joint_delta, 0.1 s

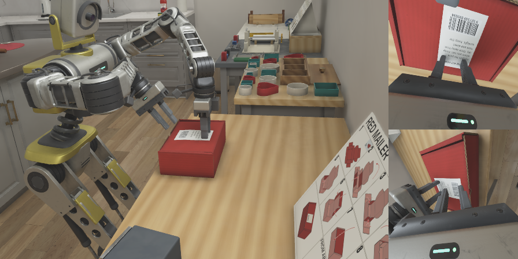R joints 98 30 -92 139 -119 96 15, 366 -67 132, 59 3 -81, -80 -5 -59, 25. L joints 116 -3 -125 72 -51 67 62, 474 -35 93, 0 0 -100, -5 100 0, 36. Torso joints 327. Base. Camera 735 -1075 570, -25 88 -40, 97 25 -5

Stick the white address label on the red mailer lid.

R508672570485688410295504 L522509509523507505509499 T499
